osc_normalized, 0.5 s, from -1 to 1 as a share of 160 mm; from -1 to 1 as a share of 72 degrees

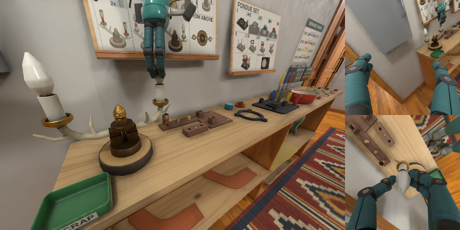R 483 -172 1050, 0 0 -100, -83 56 0, 23, tips 0 -21 145, 12 20 146, -12 20 146. L 169 443 1155, 88 -43 -20, -47 -78 -41, 126, tips 0 75 145, 12 -74 147, -12 -74 147. Base. Head -29 25. Camera 188 -45 1071, 79 -45 -42, -49 -87 0

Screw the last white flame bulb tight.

[-0.008, -0.005, -0.010, 0.002, 0.004, -0.782, 0.87, 0.000, 0.000, 0.000, 0.000, 0.000, 0.000, 0.000, 0.000, 0.000, 0.000, 0.000, 0.000, 0.000, 0.000, 0.000, -1.00, 0.000, 0.000, 0.000, 0.000, 0.000, 0.000, 0.000, 0.000, 0.000, 0.000, 0.000, 0.000, 0.000, 0.000]
